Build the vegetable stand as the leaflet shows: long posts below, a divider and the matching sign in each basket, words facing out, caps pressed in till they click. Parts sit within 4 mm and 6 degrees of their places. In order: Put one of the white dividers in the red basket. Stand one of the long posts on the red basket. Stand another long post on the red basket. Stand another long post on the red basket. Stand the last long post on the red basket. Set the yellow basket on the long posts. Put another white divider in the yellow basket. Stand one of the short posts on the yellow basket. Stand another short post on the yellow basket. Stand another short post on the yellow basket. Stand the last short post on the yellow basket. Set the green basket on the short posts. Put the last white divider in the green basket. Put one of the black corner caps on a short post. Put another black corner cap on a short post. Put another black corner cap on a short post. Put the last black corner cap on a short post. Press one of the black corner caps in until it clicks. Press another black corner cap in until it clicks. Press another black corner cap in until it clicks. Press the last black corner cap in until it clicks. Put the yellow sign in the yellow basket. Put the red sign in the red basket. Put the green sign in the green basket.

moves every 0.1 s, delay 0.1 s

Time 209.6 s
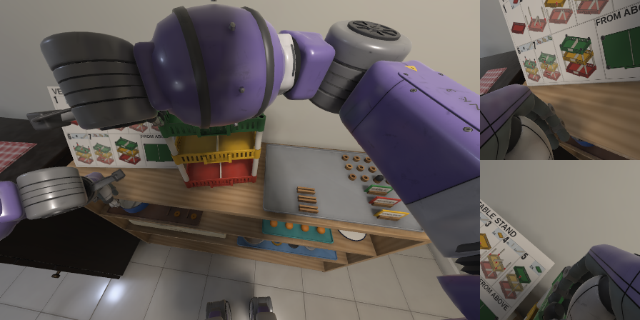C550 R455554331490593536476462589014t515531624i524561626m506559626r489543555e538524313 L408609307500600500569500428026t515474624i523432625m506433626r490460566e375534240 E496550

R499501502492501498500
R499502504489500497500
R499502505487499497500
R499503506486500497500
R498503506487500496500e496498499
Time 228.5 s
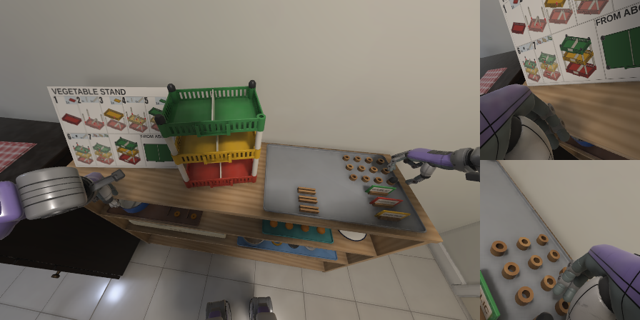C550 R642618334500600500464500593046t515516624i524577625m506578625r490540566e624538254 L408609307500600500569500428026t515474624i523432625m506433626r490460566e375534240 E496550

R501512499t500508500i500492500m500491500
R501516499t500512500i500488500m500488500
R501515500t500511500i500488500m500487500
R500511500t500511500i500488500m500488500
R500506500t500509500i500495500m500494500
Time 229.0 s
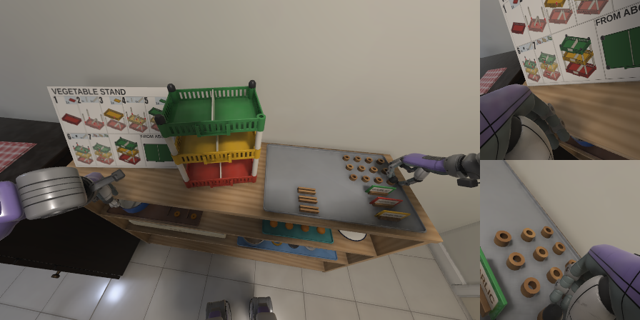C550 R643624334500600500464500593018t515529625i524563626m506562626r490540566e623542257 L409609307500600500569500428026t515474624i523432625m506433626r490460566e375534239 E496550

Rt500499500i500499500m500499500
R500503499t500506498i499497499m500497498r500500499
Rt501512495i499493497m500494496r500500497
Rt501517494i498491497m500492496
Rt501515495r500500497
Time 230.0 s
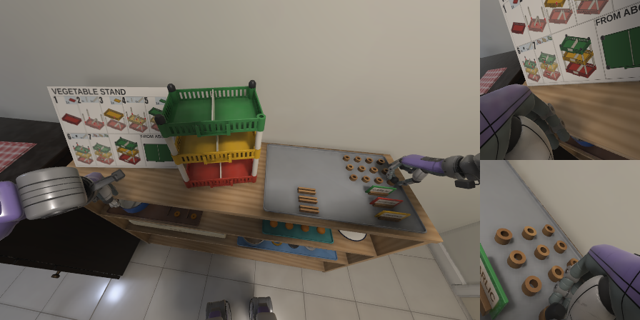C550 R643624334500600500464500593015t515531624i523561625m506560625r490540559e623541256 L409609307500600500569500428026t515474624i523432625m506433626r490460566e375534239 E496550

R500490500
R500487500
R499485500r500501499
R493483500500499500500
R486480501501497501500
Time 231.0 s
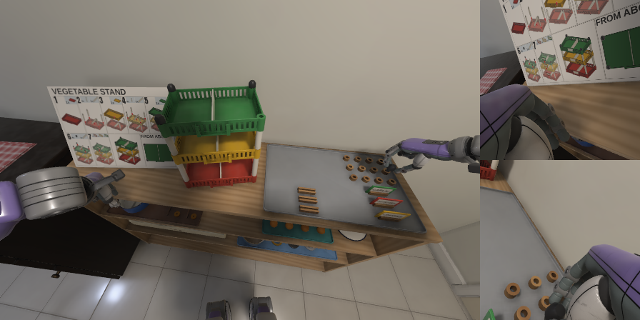C550 R623604335496600504453495588015t515531624i523561625m506560625r489543556e626532245 L409609307500600500569500428026t515474624i523432625m506433626r490460566e375534240 E496550

R450473501503492504500
R451474501503492504500
R451474501503492503500
R453475501503492503500
R453474501503492504500
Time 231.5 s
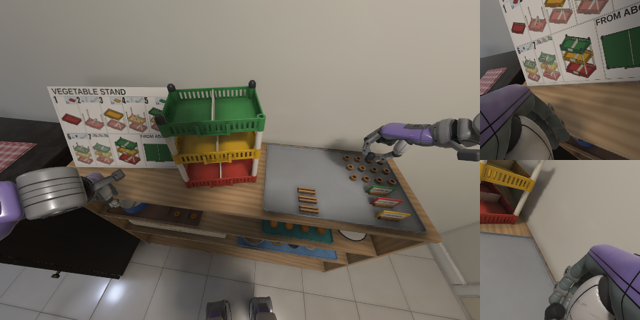C550 R597590335490599509441487580015t515531624i523561625m506560625r489543556e626529242 L409609307500600500569500428026t515474624i523432625m506433626r490460566e375534240 E496550

R452474501503492504500
R452474501503492503500
R451475501503492503500
R452475501502492504500
R451474501503491504500
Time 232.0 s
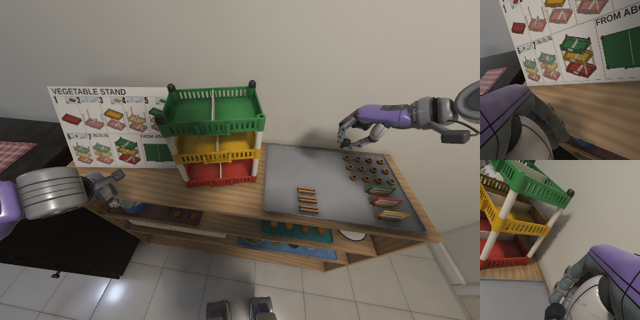C550 R571576336483598512431479570015t515531624i523561625m506560625r489543556e626530247 L408609307500600500569500428026t515474624i523432625m506433626r490460566e375534240 E496550

R452474502503492503500
R452474501503492503500
R452474501503492504500e492502528
R452475501503492504500
R451474502504492503500
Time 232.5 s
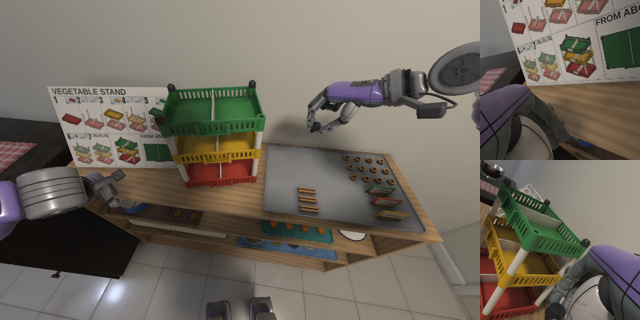C550 R545562337475596514423472557015t515531624i523561625m506560625r489543556e622533260 L408609307500600500569500428026t515474624i523432625m506433626r490460566e375534240 E496550

R451476501503492503500
R452476501503492504500
R456480501503492504500
R461485501503492503500e483498528
R471495501503494502500
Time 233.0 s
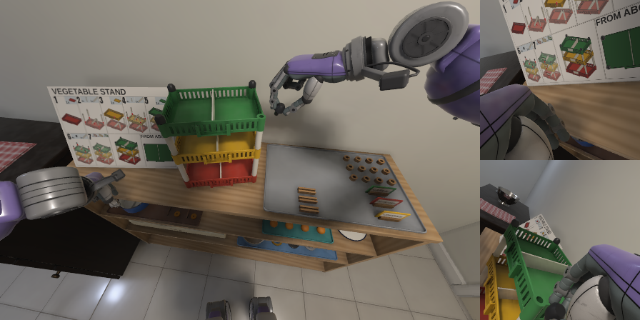C550 R520551337468594515417465544015t515531624i523561625m506560625r489543556e614533278 L409609307500600500569500428026t515474624i523432625m506433626r490460566e375534240 E496550

R483504501502496502500
R493506500
R498503500501499501500
hold
hold
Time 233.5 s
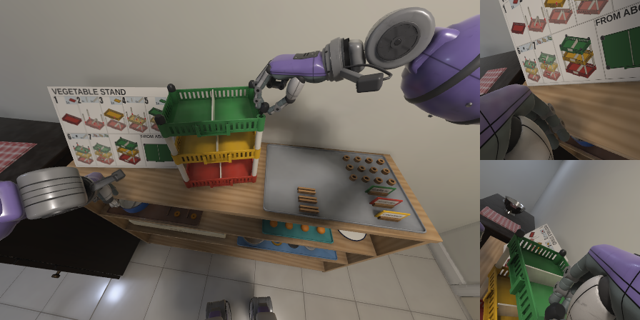C550 R515553338466592516416462539015t515531624i523561625m506560625r489543556e612535281 L408609307500600500569500428026t515474624i523432625m506433626r490460566e375534240 E496550

hold
R500501501499500499500
R500503502t500516495m500493497
R500504502499500499500
R500504501
R500503500
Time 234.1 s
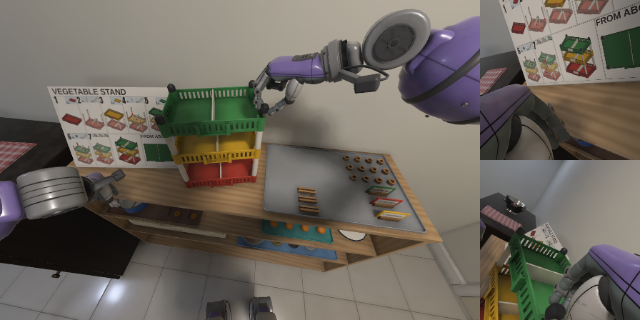C550 R516554338467593515416464540015t515531624i523561625m506560625r489543556e611535281 L408609307500600500569500428026t515474624i523432625m506433626r490460566e375534240 E496550

R501502499
R502501499
R502501499
R502500499
R502501500500500499500
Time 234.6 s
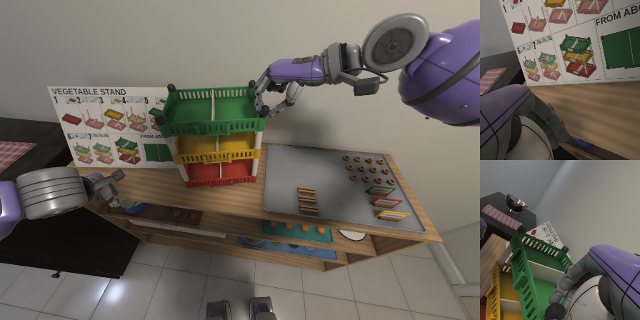C550 R516555338467593515416464540015t515531624i523561625m506560625r489543556e612535281 L408609307500600500569500428026t515474624i523432625m506433626r490460566e375534240 E496550

R500501501498500496500
R498501501496500492500
R495501502495500488500
R494502502494500487500
R494503503494500487500
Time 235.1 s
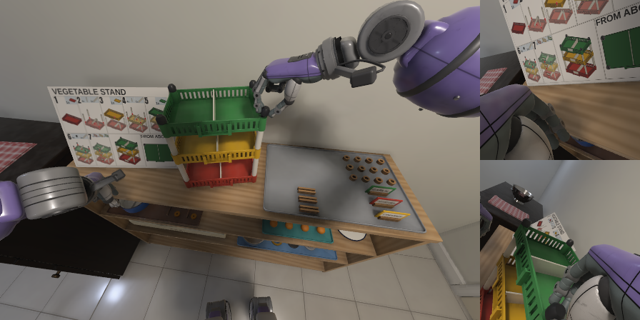C550 R515555338481598508411480542015t515531624i523561625m506560625r489543556e607532287 L409609307500600500569500428026t515474624i523432625m506433626r490460566e375534240 E496550

R495504502494500488500
R496503502496500490500
R497503502497500492500
hold
hold
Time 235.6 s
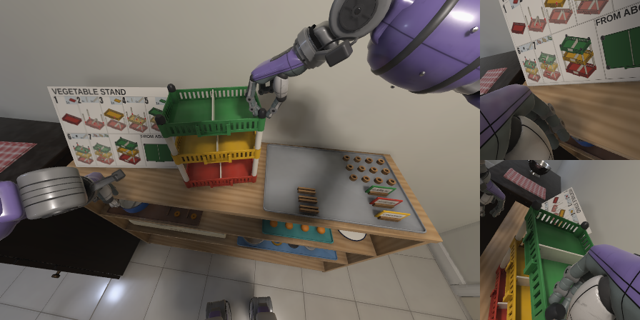C550 R514557339497600501410497543015t515531624i523561625m506560625r489543556e600529294 L409609307500600500569500428026t515474624i523432625m506433626r490460566e375534240 E496550

R500501500500500500500t501513497i499492498m500494498
R500500500t500505499i500497499m500498499
Rt500499500i500501500m500501500
Rm500501500
Rt500498500i499502500m500502500
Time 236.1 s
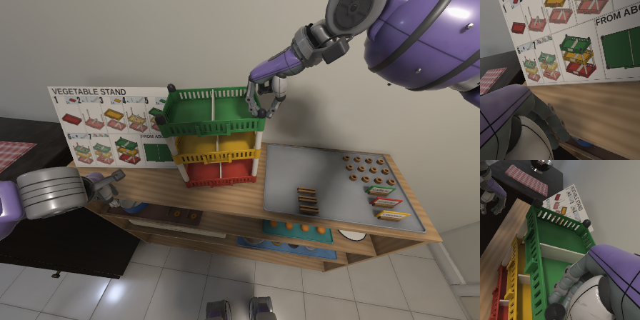C550 R514557339498600501410497543018t515529624i524563625m506562625r489543556e600529294 L409609307500600500569500428026t515474624i523432625m506433626r490460566e375534240 E496550

Rt500498500i500502500m500502500
Rt500495500i500505500m500506500r500500501
R500499500t500496500i500505500m500506500r500499505
R500494500t500498500r501497506
R500488500r501498507
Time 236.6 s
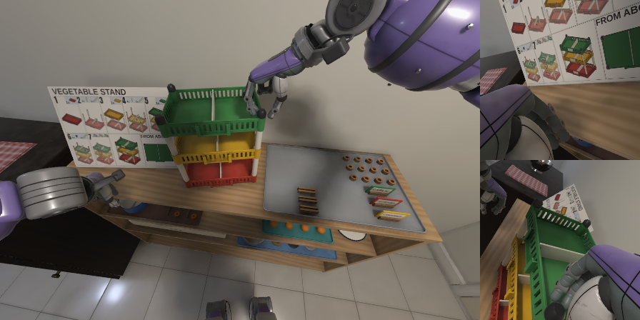C550 R514556339497600501410497543029t515525624i524568625m506568625r489541560e600528294 L408609307500600500569500428026t515474624i523432625m506433626r490460566e375534240 E496550

R500482500r500499505
R500481500r500500504
R500483500e497489502
R500487500
R500492500
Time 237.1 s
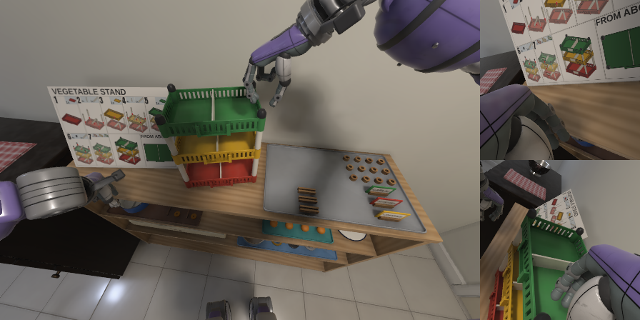C550 R514547339497600501410497543029t515525624i523569625m506569625r490540566e599524295 L409609307500600500569500428026t515474624i523432625m506433626r490460566e375534239 E496550

hold
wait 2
Rt505502500i501504501m500501500
Rt529515497i502523500m500513503r500499507
Rt548534485i503549491m500542502r499508533
Rt546552469i502559479m499569487r495549553
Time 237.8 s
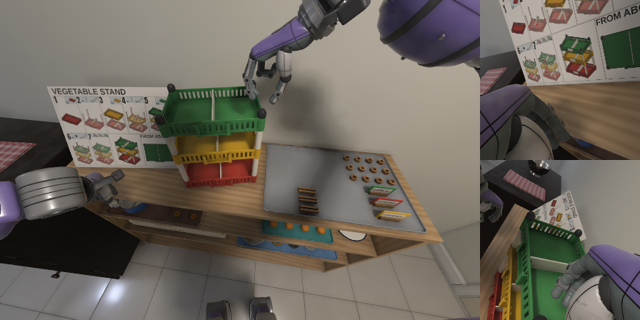C550 R514547339497600501410497543033t533532624i525583626m506577627r490539570e598524295 L408608307500600500569500428026t515474624i523432625m506433626r490460566e375534239 E496550

Rt520559457i501546476m498565477r494593532
Rt493550462i500527480m498540476r494592500
Rt489527478m499516486r496555481
Rt493507495i499501500m500503496
Rt499492507i493477518m499480514r500495503
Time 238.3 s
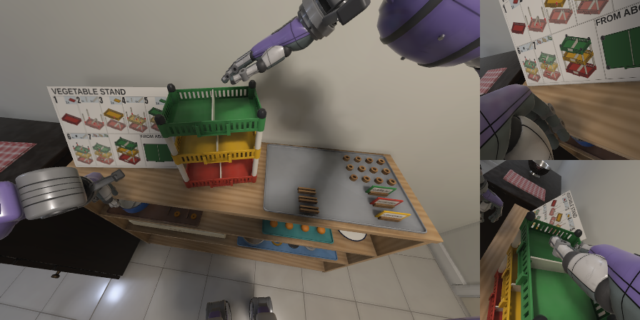C550 R514547339497600501410497543030t560602574i527642599m504651604r483639604e598524295 L409608307500600500569500428026t515474624i523432625m506433626r490460566e375534239 E496550

Rt494478513i490445529m499432520r502455518
Rt482465512i492421522m501402488r505413499
Rt469457502i498431507m502421458r507414462
Rt471464494i501458497m503461452r506448451
Rt481477494
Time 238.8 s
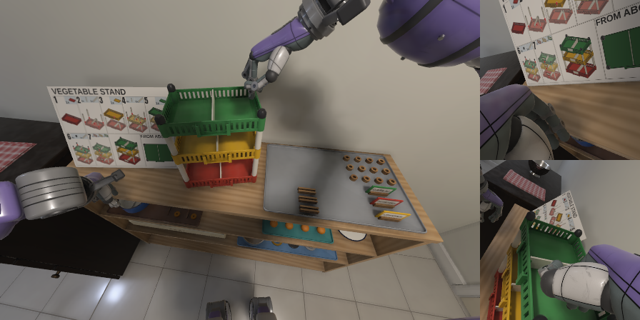C550 R514547339497600501410497543000t537561587i517557627m505548590r489545590e598524295 L409608307500600500569500428026t515474624i523432625m506433626r490460566e375534239 E496550

Ri500495499
Rt496497497i500496499r500500494
R500500500500501501500t497498498i500498500r500500495
R501501500501502504500t499499498
R503501499502503507500t499500499r500500498
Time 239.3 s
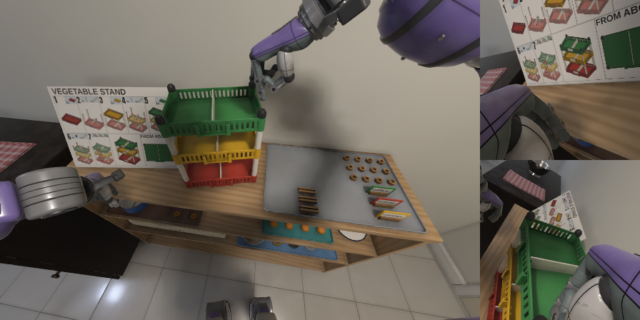C550 R514547339496600501410496543000t522544581i517547624m506543575r490540567e599524294 L409609307500600500569500428026t515474624i523432625m506433626r490460566e375534239 E496550

R504502498502505509500
R504502498502506510500
R504503498503506512500
R504504498503506512500
R504506498503506511500
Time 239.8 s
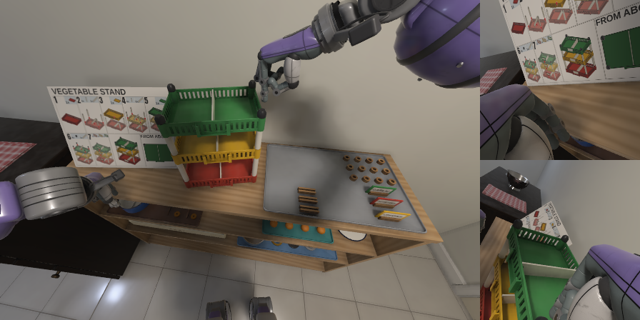C550 R515548338477597508418476552000t521544581i517547624m506543575r490540566e608529286 L409609307500600500569500428026t515474624i523432625m506433626r490460566e375534239 E496550

R504508499502505509500
R502509499502503506500
R501508499501501503500
hold
hold
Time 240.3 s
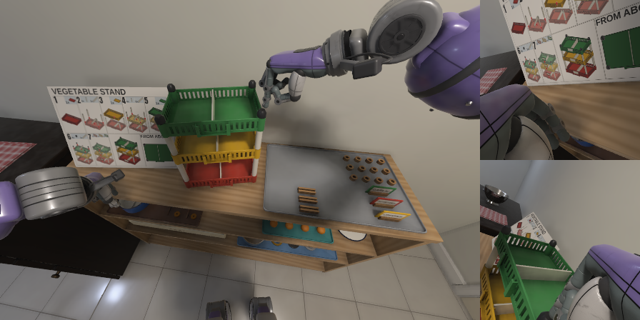C550 R516551338468594512423467555000t521544581i517547624m506543575r490540566e612533281 L408608307500600500569500428026t515474624i523432625m506433626r490460566e375534239 E496550

hold
R500501500
R500504500500501501500
R500507499
R500508499
R501507499
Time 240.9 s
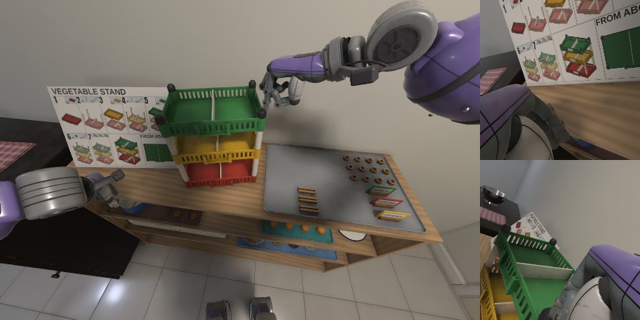C550 R516553338467594512424466556000t521544581i517547624m506543575r490540566e612534280 L408608307500600500569500428026t515474624i523432625m506433626r490460566e375534239 E496550

R501509500
R500512500i500502501
R500514500
R501515500
hold
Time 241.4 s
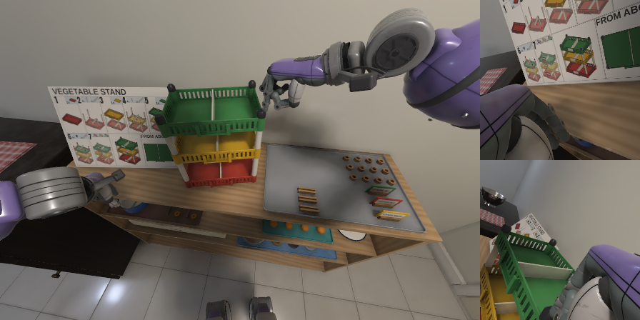C550 R516554338466593514425464555000t521544581i517550625m506543575r490540566e613534280 L408609307500600500569500428026t515474624i523432625m506433626r490460566e375534240 E496550

Ri500499500
Ri500498499
Ri500498499
R500499502499500499500i499499500
R499496501498500498500i499501500
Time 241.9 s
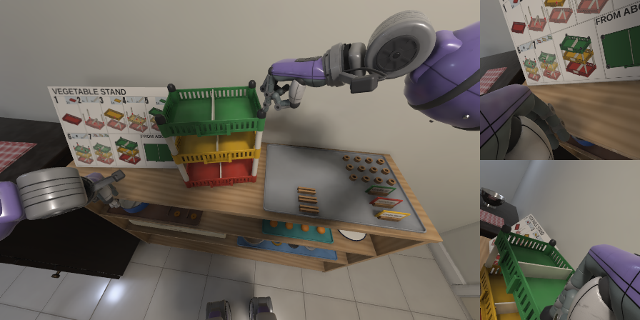C550 R517554338466593513425464555000t521544581i517548625m506543575r490540566e613534280 L409609307500600500569500428026t515474624i523432625m506433626r490460566e375534240 E496550

R498492508i499500500
R497486519499499498500i499500500
R496486532i500499500
R494491544i500499500
R494498551
